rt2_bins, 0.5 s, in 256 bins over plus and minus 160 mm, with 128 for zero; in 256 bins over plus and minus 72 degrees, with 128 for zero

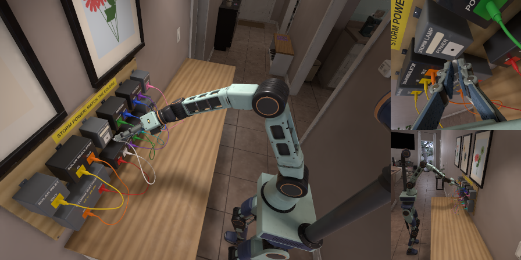R 735 5 372, 80 42 -43, 0 -71 -70, 10. Base. Camera 342 470 992, 12 -69 -71, -97 -24 7

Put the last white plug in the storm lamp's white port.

0 142 130 128 128 129 128 254 128 128 128
